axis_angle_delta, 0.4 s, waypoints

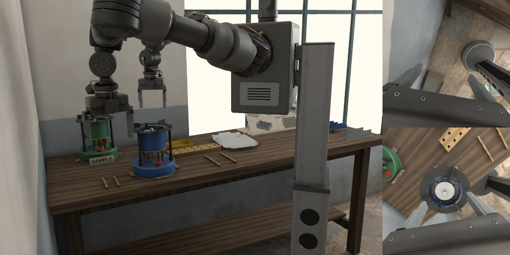R 567 -136 308, 1 0 -100, -97 -25 -1, 95. L 430 401 321, 0 0 -100, -61 -79 0, 110. Base. Camera -123 1188 582, 35 -90 -25, -94 -35 -3

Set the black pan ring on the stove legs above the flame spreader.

right position: -9.1 -4.3 2.4; rotation: 0.63 0.69 -0.37 0.6; gripper: 11.0
left position: 0.0 0.0 -0.1
base: 0.0 0.0 0.1
